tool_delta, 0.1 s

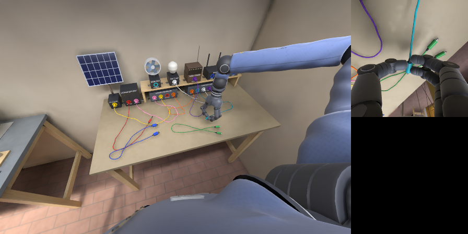R 229 631 534, -8 98 -18, 66 -9 -75, 5, tips 0 -16 158, 15 11 159, -15 12 160. Base. Head -15 49. Camera 1545, 0 76 65, 100 0 0

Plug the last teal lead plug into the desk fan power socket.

R476481455504498523495t500511494i500492497m500490495 B500500500
